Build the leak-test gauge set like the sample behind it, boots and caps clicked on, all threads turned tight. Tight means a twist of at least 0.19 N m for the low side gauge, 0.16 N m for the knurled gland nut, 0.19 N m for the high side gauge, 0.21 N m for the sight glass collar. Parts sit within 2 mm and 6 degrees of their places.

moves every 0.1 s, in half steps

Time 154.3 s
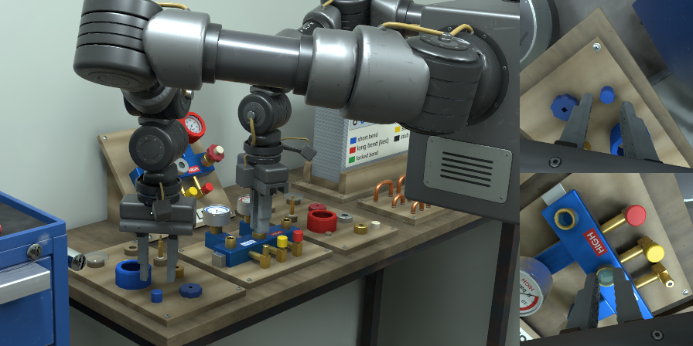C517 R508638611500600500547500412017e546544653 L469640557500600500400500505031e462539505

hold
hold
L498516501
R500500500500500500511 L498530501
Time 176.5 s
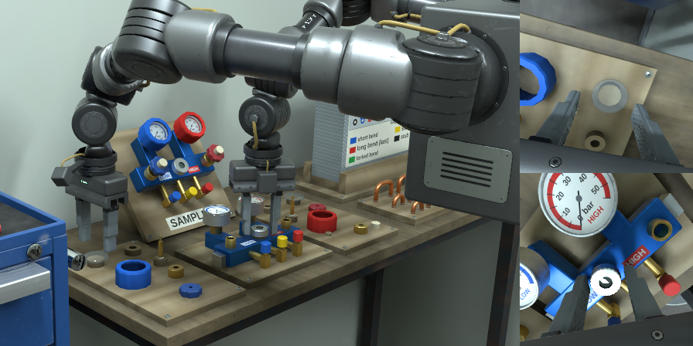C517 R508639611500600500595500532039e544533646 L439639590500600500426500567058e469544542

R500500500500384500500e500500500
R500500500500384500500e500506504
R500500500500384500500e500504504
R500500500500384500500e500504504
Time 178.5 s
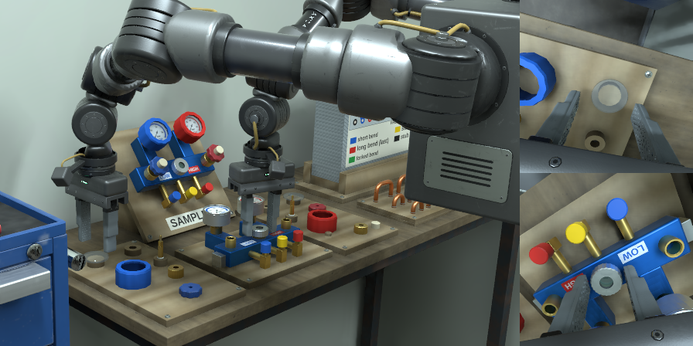C517 R508639612500600500413500451039e544531645 L439640590500600500426500567058e469544542

hold
hold
hold
hold
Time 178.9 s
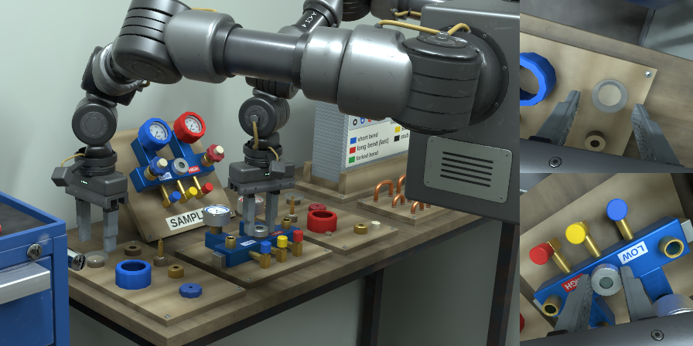C517 R508639612500600500413500451032e544531645 L439640590500600500426500567058e469544542

R502500499500526500500
R502500499500570500500
R502500499500602500500
R500500500500614500500
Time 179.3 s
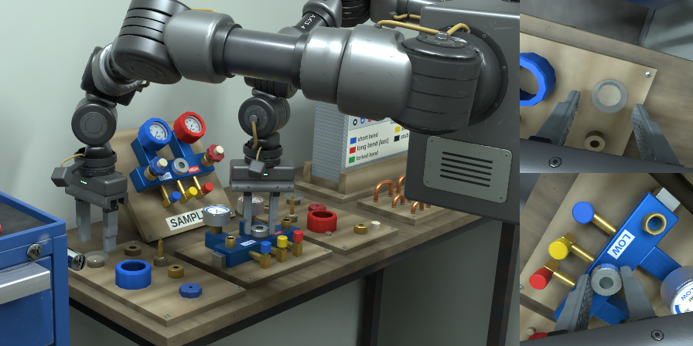C517 R508639612500600500400500500032e544534647 L439640590500600500426500567058e469544542

R500500500500616500500
R500500500500616500500
R500500500500616500500
R500500500500618500500
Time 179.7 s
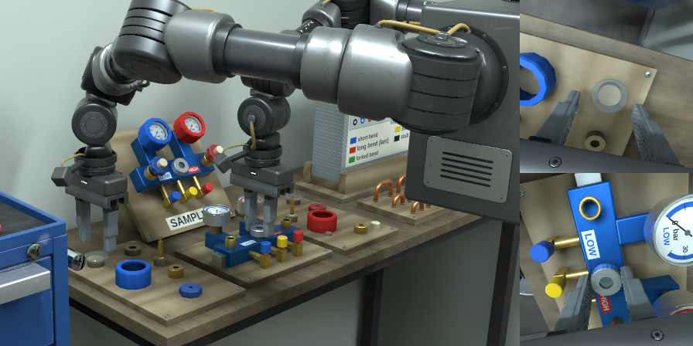C517 R508639612500600500433500574032e545541651 L439640590500600500426500567058e469544542

R500500500498616501500
R500500500500616500500
R500500500500616500500e502508506
R500500500500616500500e500498500
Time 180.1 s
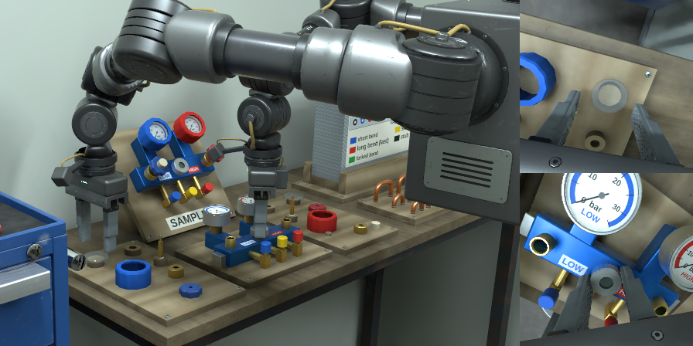C517 R508639611500600500509500600032e545546653 L439640590500600500426500567058e469544542

R500500500500616500500e500496500
R500500500500616500500e501502502 Le501498502
R500500500500618500500e500498500
R500500500500616500500e500500500 Le500498500
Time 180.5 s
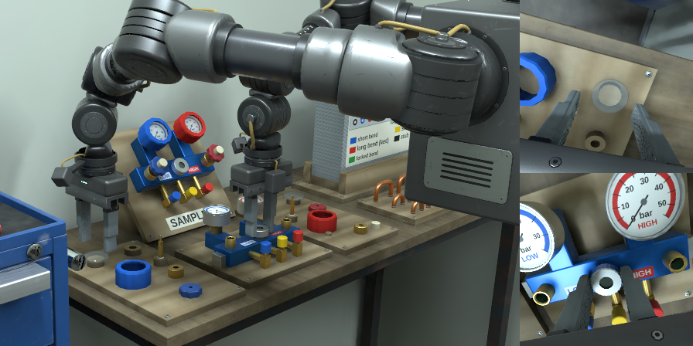C517 R508639611500600500580500560032e545545653 L439640590500600500426500567058e469544542

R500500500500616500500e500496500
R500500500500616500500
R501500502500616500500e501498502
R501500502500616500500e499498498 Le499500498
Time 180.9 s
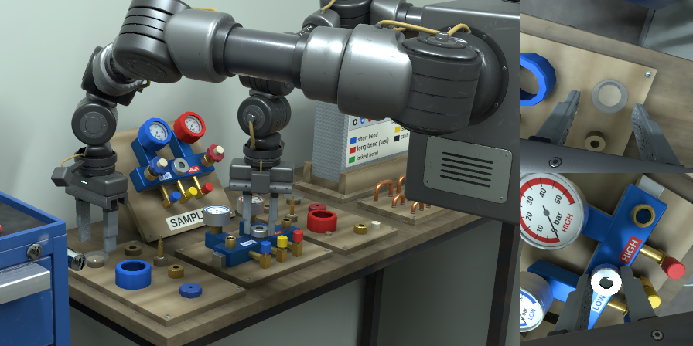C517 R508639611500600499598500483032e546546653 L439639590500600500426500567058e469543542

R501500502502616499500e498492497
R501500502502618499500
R501500502500616500500e499498498 Le499502498
R501500502500616500500e500498500 Le499502498
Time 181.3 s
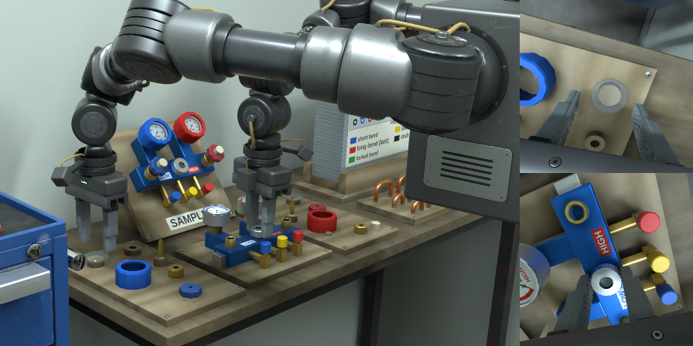C517 R508640611500600500554500416032e545546653 L439639590500600500426500567058e469543542

R501500502500616500500e500494500
R501500502500616500500e501502502
R500500500500592500500
R500500500500548500500
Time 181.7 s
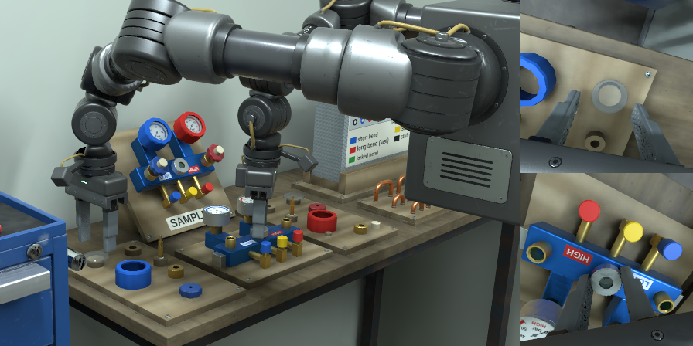C517 R508640611500600500485500401032e546546653 L439639590500600500426500567058e469544541

R502500499500514500500
hold
hold
R503500501500500500510
R503500501500500500507
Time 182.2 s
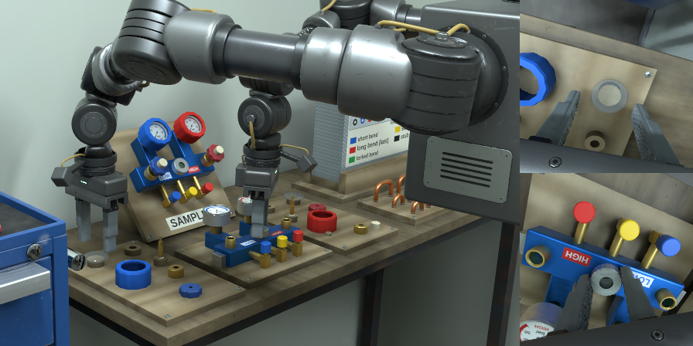C517 R508640611500600500483500401032e546547653 L439640590500600500426500567058e469544542

hold
R500500500
R500498500500474500500
R500500500500430500500
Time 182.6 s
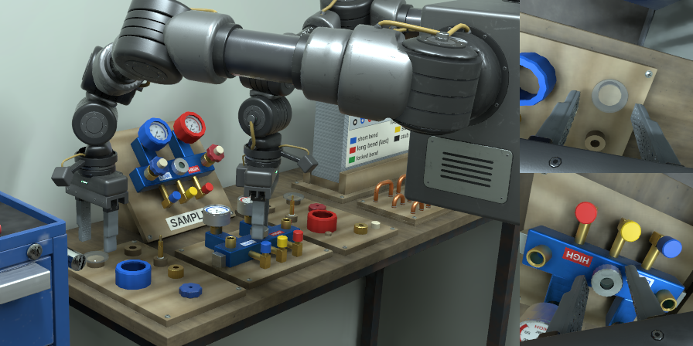C517 R508640612500600500489500401042e546546653 L439640590500600500426500567058e469544542

R499500498500398500500e496472490
R500500500500386500500
R500498500500384500500
R500500500500384500500e495468482
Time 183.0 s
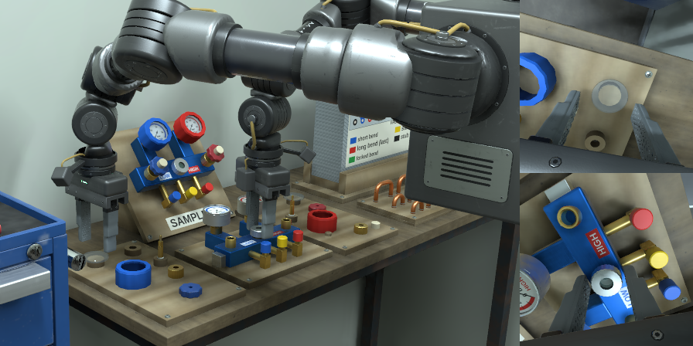C517 R508640612500600500562500421039e545541651 L439639590500600500426500567058e469544542

R500498500500384500500
R500498500500384500500
R502500499500384500500
R500500500500386500500
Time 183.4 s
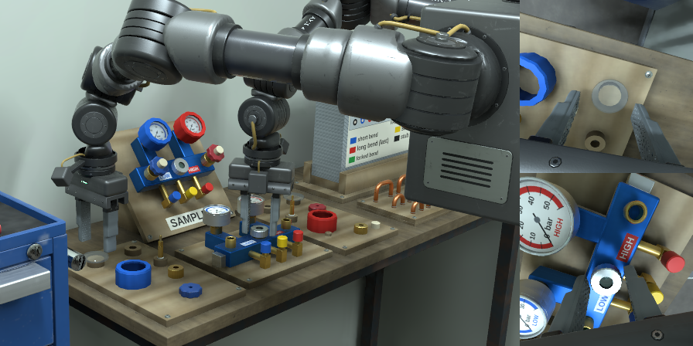C517 R508640611500600500600500492039e544535648 L439639590500600500426500567058e469544542

R500500500500384500500e499484491
R500498500500384500500e500498500
R500500500500384500500
R500500500500384500500e500500500
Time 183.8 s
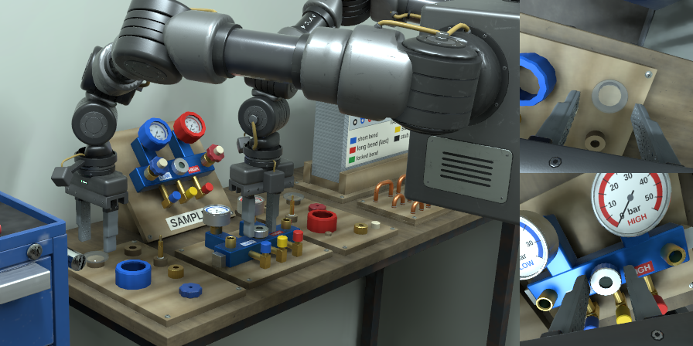C517 R508640611500600500573500568039e544533646 L439639590500600500426500567058e469544542

R500500500500384500500e502506506
R500500500498384501500
R500500500498384501500e501496502
R500498500500382500500e500498500
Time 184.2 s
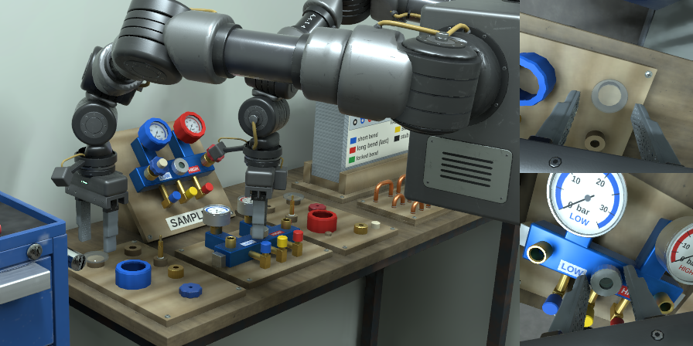C517 R508639612500600500499500600039e544533646 L439639590500600500426500567058e469544542

R502500499500384500500e500502500
R500500500500384500500e500500500
R501500502500384500500e500500500
R500500500500384500500e500500500
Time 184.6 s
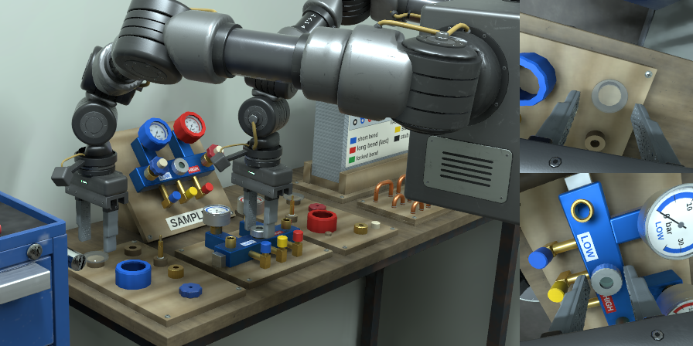C517 R508639611500600500425500567039e544533646 L439639590500600500426500567058e469544542

R500500500500384500500e500500500
R500498500500384500500e500500500
R500500500500384500500e500498500
R500500500500384500500e500502500
